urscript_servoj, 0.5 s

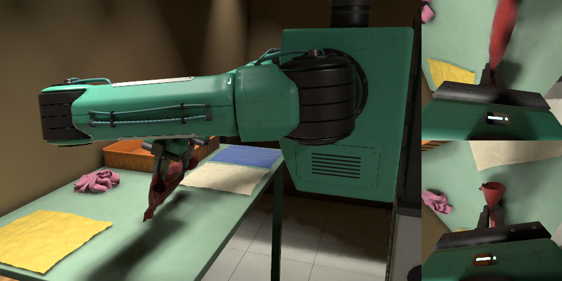R joints 87 54 -100 123 -112 69 -18, 522 -208 108, 26 11 -96, -97 0 -26, 12. L joints 85 11 -97 104 69 -84 5, 521 -60 110, 25 0 -97, -97 0 -25, 8. Torso joints 633. Base. Camera -11 852 489, 37 -89 -26, -92 -38 -1
servoj([1.5156, 0.9508, -1.7520, 2.1476, -1.9469, 1.2079, -0.3137]) # right
rq_move(228) # right
servoj([1.4835, 0.1997, -1.6887, 1.8119, 1.1959, -1.4736, 0.0836]) # left
rq_move(236) # left
set_torso([0.633])
set_base([0.000, 0.000, 0.0000])

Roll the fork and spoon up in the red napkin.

servoj([1.5190, 0.9567, -1.7484, 2.1512, -1.9470, 1.2052, -0.3288]) # right
rq_move(233) # right
servoj([1.4882, 0.1994, -1.6894, 1.8199, 1.1832, -1.4771, 0.0962]) # left
rq_move(240) # left
set_base([0.000, 0.000, -0.0001])
